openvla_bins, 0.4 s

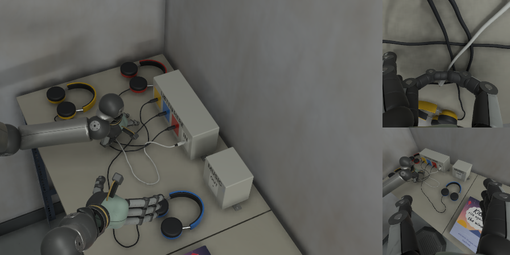R -147 155 1328, 33 -21 92, 89 38 -23, 126, tips 0 -75 145, 23 74 147, 0 74 147, -23 74 147. L -261 35 1952, -7 44 90, -60 70 -39, 0, tips 0 9 127, 23 -90 139, 0 -3 128, -23 -91 138. Base. Camera 2374, 6 -65 -76

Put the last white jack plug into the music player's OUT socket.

128 128 128 128 128 128 255 128 128 128 128 128 128 128 128 128 128 128 128 128 128 128 128 128 128 31 128 139 133 128 121 123 128 111 136 128 121 123 128 128 128
